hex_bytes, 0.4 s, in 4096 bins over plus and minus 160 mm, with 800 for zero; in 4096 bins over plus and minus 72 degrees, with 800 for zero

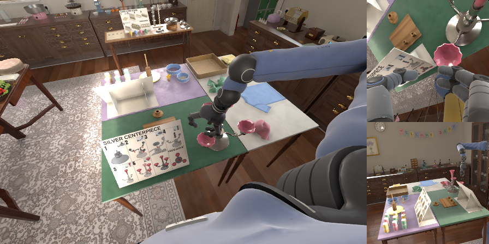R 74 589 456, -30 94 15, 89 34 -31, 40, tips 0 -32 159, 15 30 160, -15 31 160. Base. Head -24 49. Camera 881, -1 76 65, 100 2 0

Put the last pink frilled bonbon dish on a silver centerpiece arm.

74E4656A775C7F3801BC5800800800800800800800800800800800800800800
